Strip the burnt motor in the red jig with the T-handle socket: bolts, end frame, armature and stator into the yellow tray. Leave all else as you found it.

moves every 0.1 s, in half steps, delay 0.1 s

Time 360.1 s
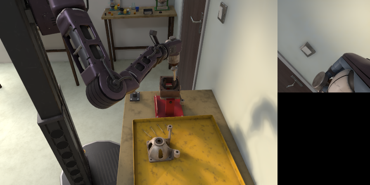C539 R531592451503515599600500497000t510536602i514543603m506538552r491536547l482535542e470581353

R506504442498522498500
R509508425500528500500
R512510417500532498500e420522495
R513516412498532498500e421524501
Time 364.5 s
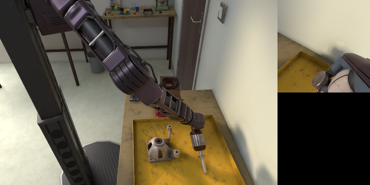C539 R549666396499595533600499507000t512536602i514542603m506538552r491536547l482535542e492572362

R480556528459492497500
R485566531448492495500
R492562526446496495500e517542599
R495546519455498496500e496546580
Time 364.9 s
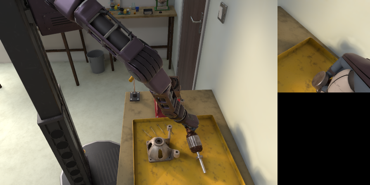C539 R546679400500600503599499513000t513536602i515543603m506538552r491536547l482535542e499577380

R492530512467500498500e489536557
R493516505479500497500e492522536
R494508503e497512517
hold
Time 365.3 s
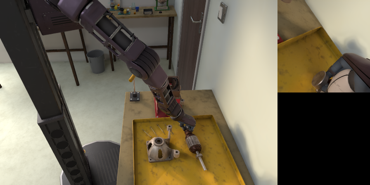C539 R546685401502598483599500513000t513536602i515542603m506538552r491536547l482535542e497582389

hold
hold
hold
hold
R494496503
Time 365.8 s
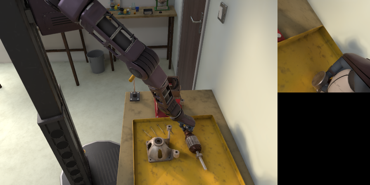C539 R546685401502598483599500513000t513536602i515542603m506538552r491536547l482535542e497582389

hold
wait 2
R498498500t503518492i503482490
Rt501504498i501495498
Rt500499500i500501500
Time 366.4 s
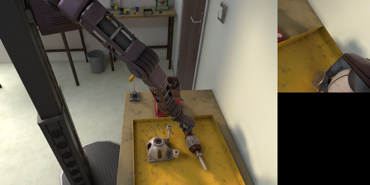C539 R546686401502599483599500513000t512535602i515543603m506538552r491536547l482535542e497582389

Rt500497500i499503500
Rt500493500i499506500m500500501r500500501l500500501
Rt500484501i499516501m500499504r500499504l500499503
Rt500482501i498518501m500498505r500499503l501498505
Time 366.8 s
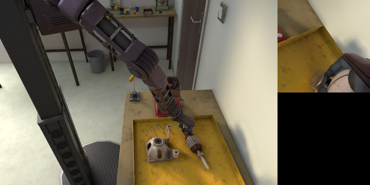C539 R546685401502598483599500513001t512530603i514548604m506538553r491536547l481535543e497582389

Rt500487501i498518500m500499506r500498505l500499503
Rt500496501i499511500m499500505r500500503l501498503
Rt500501501i500500501m499501504r500501503l501499503
R498498502i500495501r500500502
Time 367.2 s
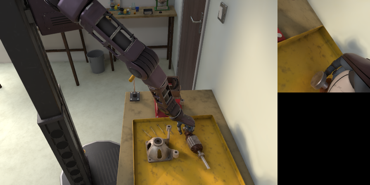C539 R546685401502598483599500513024t512515604i512568605m505536560r491535552l482533548e497582388

Ri500494500m500500502
Rl500500501
Ri500498500r500499501
R498494500
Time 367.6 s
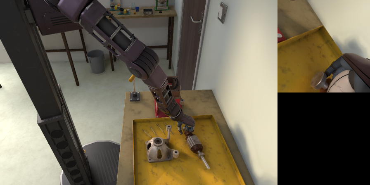C539 R546685401502598483599500513020t512517605i512562605m505536562r491534554l482533550e497582388

R498480500
R498460502
R498440500
R498438500
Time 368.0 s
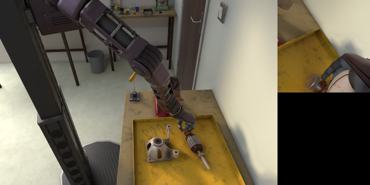C539 R546677401503598482599500513020t512517605i512562605m505536562r492534555l482533550e501575382

R498462500
hold
hold
hold
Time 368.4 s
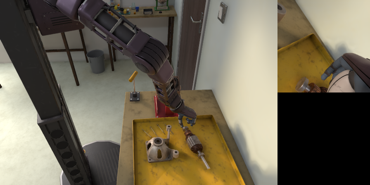C539 R546673401503598483599500513020t512517605i512562605m505536562r492534555l482533550e503571378

hold
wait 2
R500500502
hold
hold
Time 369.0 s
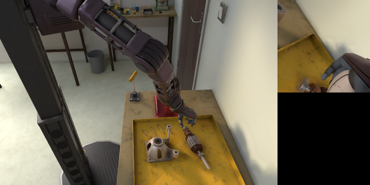C539 R546673401502598483599500513020t512517605i512562605m505536562r492534555l482533550e503571379

hold
Rt500499500i500502501m500500502
Rt500492501i501510501m500500512
Rt500482501i503518501m499513531
Rt500477499i506522499m498540539
Rt500481497i505516497m501551528
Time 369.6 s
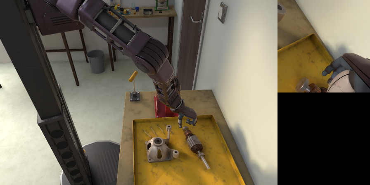C539 R546673401502598483599500513052t512500606i515581607m504549594r492534555l482533550e503571379

Ri504508498m501536511
Rm502520501
hold
hold
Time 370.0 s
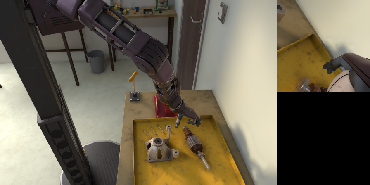C539 R546673401502598483599500513080t512490603i519588605m505589606r492534555l482533550e503571379

hold
R499488506503500504500t500517502i501488501m500488500
R498474514505502507500
R498454525508504511500t500514501i500489500m500490500
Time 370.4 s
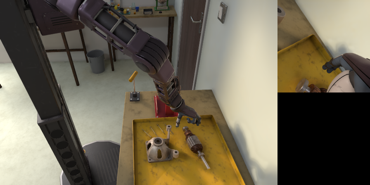C539 R546670403500599484599502512065t512502605i520578606m506580606r492534555l482533550e504568378

R498438533511506516500t500509499i500490499m500489499
R497422543514508522500t500502500i500490500m500489500
R498412549517508526500t500505500i500495500m500495500e521434480
R497408555517510526500t500501500i499500500m500499500e515440481
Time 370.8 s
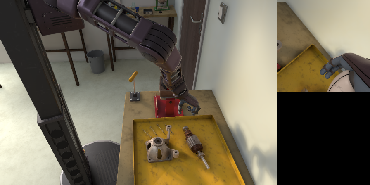C539 R545655411485599495598516508047t512509605i520568605m506569606r492534555l482533550e508556373

R496414560517510526500t501509499i500497500m500497499l500500499e515446493
R494428570516510524500t500502500i500498500m500497500l501500500e518456511
R493448578516510520500t501508499i500494499m500494499e519472527
R489468591513510518500t500498500i500501500m500499500l500500501
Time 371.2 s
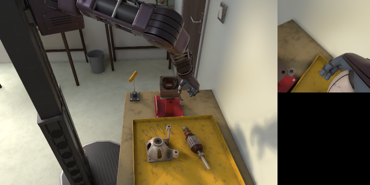C539 R544640426469595508595531503038t513515604i520565605m506566605r492534555l483533550e512547375

R488484597511508516500i500501500
R489500589511508514500
R490514573508506511500
R491528552505504505500
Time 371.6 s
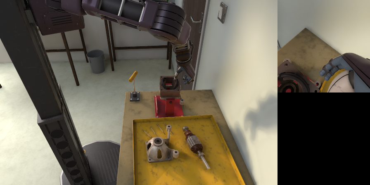C539 R542639445459590517591541501041t513513604i520566605m506566605r492534555l482533550e515550387

R494538534502502502500e499528539
R497542519e498524535
R498544511e495528527
R497542507500500500500
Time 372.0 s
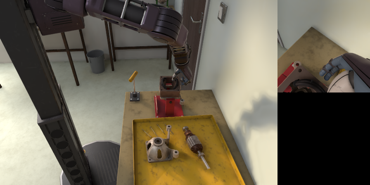C539 R541648450458589518591542500041t513513604i520566605m506566605r492534555l482533550e514556395

R499534506
R499528506
R497524505
R499516504
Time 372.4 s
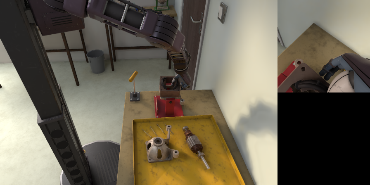C539 R541655451458589518590543500041t513513604i520566605m506566605r492534555l482533550e512561398

R498510502
Rr500500501
hold
Rr500500502
hold
Ri500495500m500495500
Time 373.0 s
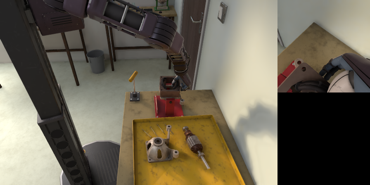C539 R541656451458589518591542500041t513512604i520566605m506566605r492533554l482533550e512562399

hold
Ri500495500
Ri500495500m500495500
Ri500495500
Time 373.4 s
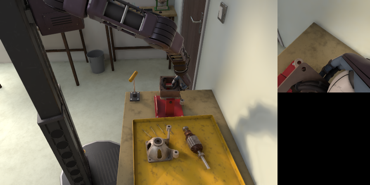C539 R541656451458589518591542500035t513512604i520560605m506560605r492533554l482533550e512562399

Ri500495500m500496500
Ri500495500m500495500
Ri500495500
Ri500501500m500495500
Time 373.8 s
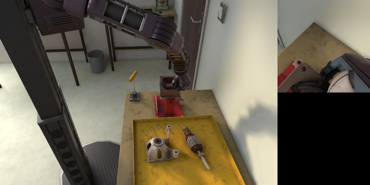C539 R541656451458589518591542500030t513512604i520555606m506555605r492533554l482533550e512562399

Rt500509499i500497499m500498499r500500501l500500499
Rt501523496i499490497m499492497r500501499l501500498
Rt503534490i498484494m499487493r500500498
Rt503531489i497483493m499484492r500500498l501500498
Rt501525490i497478491m499479490r500500498l501500498
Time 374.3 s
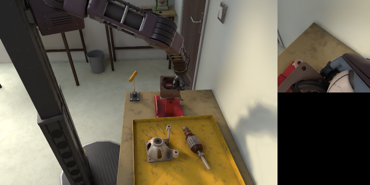C539 R541656451459589518591542500017t514524603i520554605m505554605r492534553l482533549e512562400

Rr500500498l501500498
Rr500500498l500500498
Rr500500498l500500498
hold
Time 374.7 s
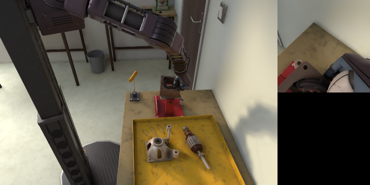C539 R542656451459590518591541500016t513523603i514552605m504552605r492534551l483533546e512562399

Rt501526490r500500498l500500498
hold
hold
R494492503
R494490503500498502500t500526490r500501499l500501499
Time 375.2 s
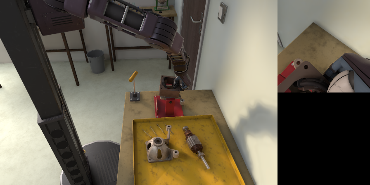C539 R542656451459590517591541500016t513524603i514552605m504552605r492534548l482533544e512562399

R494484503498498502500
R494478503494498503500
R496472503492496503500t500525491i503478491m500480489r499501499l500501500
R496466503489494504500
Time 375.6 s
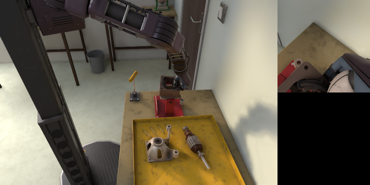C539 R542655451460590514591541500016t512524603i514553605m504553606r492535548l482534543e513560400

R494464503487494504500t505528488i503481493m500483491r500501499
R497466505485496505500
R499464504487496504500
R501468504t503527488i497480491m502482491l500501499
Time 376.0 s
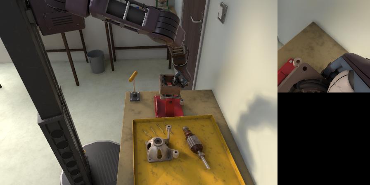C539 R541650451459591503591541499016t514525603i520553606m503553606r492536547l482534543e514557403

R498480500497498505500
hold
hold
hold
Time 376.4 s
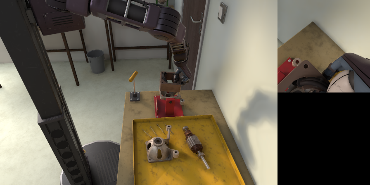C539 R542649451459591500591541499016t515524603i516553606m508553605r492536546l481535542e515556403

R494488491
R492486479
R487486458500498502500e504488465
R482488440e504484451
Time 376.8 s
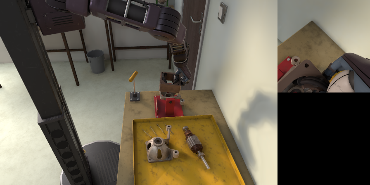C539 R541648449459591500591541499016t515524603i516553606m508553605r492536546l481535542e515555399

R479488423500496502500e501486437
R475488411500496502500e495484424
R474486409500496502500e491480424
R472488409500496502500e479490416
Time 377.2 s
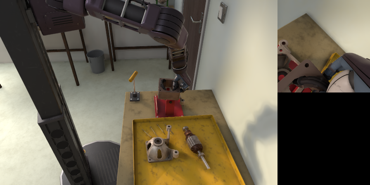C539 R537648431461592499592539502016t515524603i516553606m507553605r492536546l481535542e513551383

R474488409500496502500
R473490405500496502500
R474492405500496502500
R472494405500496502500
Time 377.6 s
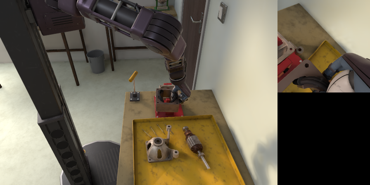C539 R533648411464593499593536505016t515524603i516553605m507553605r492536546l481535542e506550365

R471498403
R471500403498498502500
R471500402498496502500
R471502402
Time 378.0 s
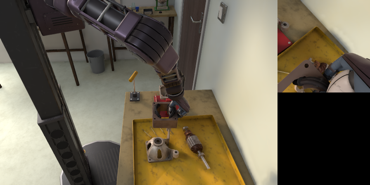C539 R528650390465594498594535507016t515524603i516553605m507553605r492536546l481535542e497548351

R473502401501498504500
R471502402499496504500
R472504405
R472508409499498504500
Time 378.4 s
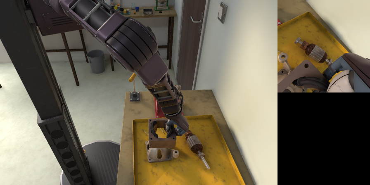C539 R522653368466594496593534509016t515524603i516553605m507553605r492536546l481535542e489545343

R473518415
R477530427500498502500
R479544447
R482552467
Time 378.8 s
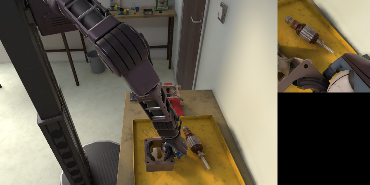C539 R519659349466594497593534511016t514524603i516553605m507553605r492536546l481535542e486550343

R485554486
R487554498
R491546506
R492534510e494544521
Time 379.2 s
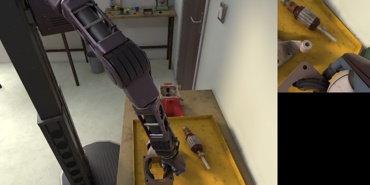C539 R517673345466594497593534511016t514524603i516553605m507553605r492536546l481535542e487563350

R493522507e486534511
R492518503e486528511
R494510501e496518511
R496500501e501506508
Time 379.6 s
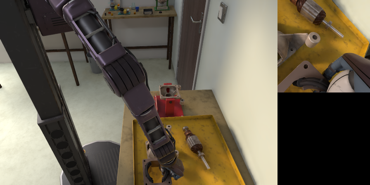C539 R517680346466594497593534511016t514524603i516553605m507553605r492536546l481535542e484570351

R498494500499500504500e505500505
R496494503e505500505
Re505498503
Re504496501
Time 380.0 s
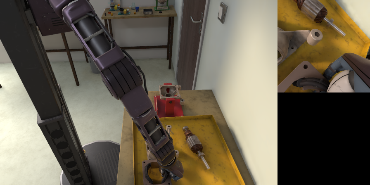C539 R517681346466594496593534511016t514524603i516553605m507553605r492536546l481535542e483571352

Re504494501
Re506494501
Re507494503
hold
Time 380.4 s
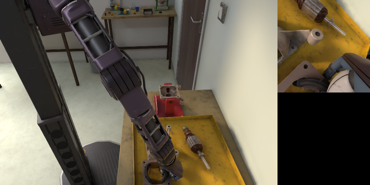C539 R517681346466594496594534511016t514524603i516553605m507553605r492536546l481535542e482571352

hold
R496498501500500500500t501521492i501484494m498487494
R496498501t500508498i501495499m499495498
Rt500499500i499501500m500501500
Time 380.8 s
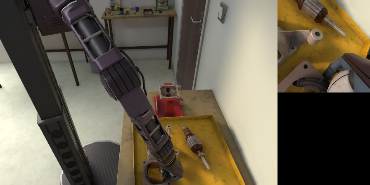C539 R517681346468595496594532510016t514524603i516553606m507553605r492536546l481535542e481572352

Rt500497500i498503500m501503500
Rt500495500i498504499m501505500
Rt499488500i500510499m500511499r500499501l500499503
Rt499491501i501509500r500498505l501497503
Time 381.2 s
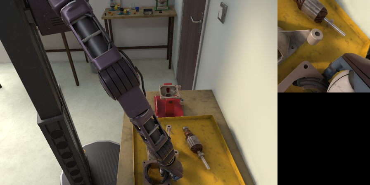C539 R517680346467594496594533511024t514520604i516557606m507558606r492536546l481535542e482571352

Ri501507500m499506500r500499504l500499504
Ri501503500r500499506l500500502
Ri501501500l500500501
Ri503500500r500500504l501500501
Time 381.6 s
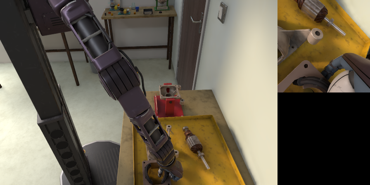C539 R516681345466594496594534511041t513512604i517566605m506566605r492534552l481534546e482572352

Rr500500502l501499503
hold
hold
Rl500500501
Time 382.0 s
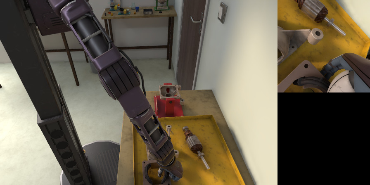C539 R516681346466594496594534511041t513512604i520565606m506566605r492534555l482533550e482572352

hold
hold
R500496502
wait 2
R499498504
hold
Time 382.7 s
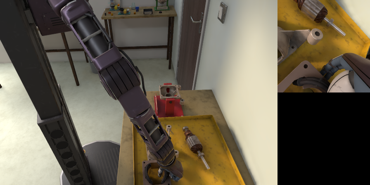C539 R516680346466594496594534511041t513512604i520565606m506566605r492534555l482533550e482571352

R501490504500500502500
R501478504499500504500
R503462504499500508500
R502448502498500514500
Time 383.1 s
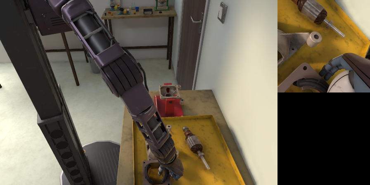C539 R517676346464593496592537511041t513512604i520565606m506566605r492534555l482533550e486566351

R509436503497500519500
R517428503498500523500
R531422501498500527500
R540420499497500529500
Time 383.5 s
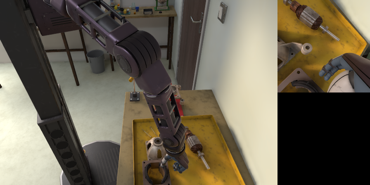C539 R520662346450586495586550510041t513512604i520565606m506566605r492534555l482533550e497551353

R535436500496500523500
R522458498496500515500
R511478502497500509500
hold
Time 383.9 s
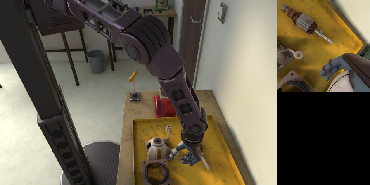C539 R525652345439579493579561509041t513512604i520565606m506566605r492534555l482533550e499546354

hold
hold
hold
hold
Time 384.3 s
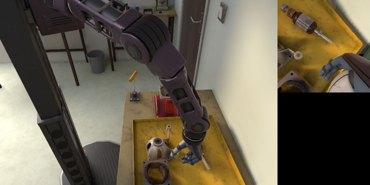C539 R526652346439579493579561509041t513512604i520565606m506566605r492534555l482533550e499546354

hold
hold
hold
hold
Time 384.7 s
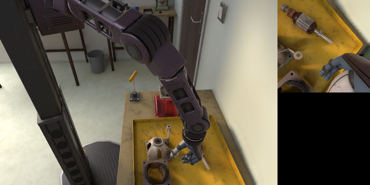C539 R526652346439579493579561509041t513512604i520565606m506566605r492534555l482533550e499546354

done
